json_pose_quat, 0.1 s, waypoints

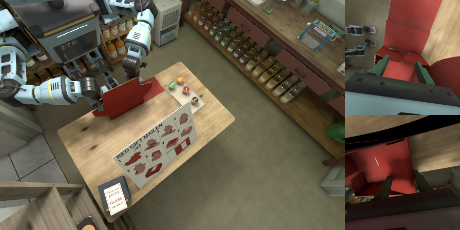R 517 -81 77, -8 16 -98, -11 -98 -15, 59. L 546 110 87, 1 0 -100, 100 -8 1, 70. Base. Camera 1050 -152 950, -24 33 -91, 65 75 10
{"right": {"position": [0.517, -0.081, 0.077], "rotation": [0.079, -0.995, 0.049, 0.044], "gripper": 0.059}, "left": {"position": [0.546, 0.110, 0.087], "rotation": [0.003, 0.734, 0.679, 0.005], "gripper": 0.070}, "base": [0.000, 0.000, 0.000]}

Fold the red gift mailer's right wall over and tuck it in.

{"right": {"position": [0.514, -0.078, 0.059], "rotation": [0.027, -0.996, 0.050, 0.075], "gripper": 0.049}, "left": {"position": [0.546, 0.111, 0.077], "rotation": [0.000, 0.735, 0.678, 0.000]}}
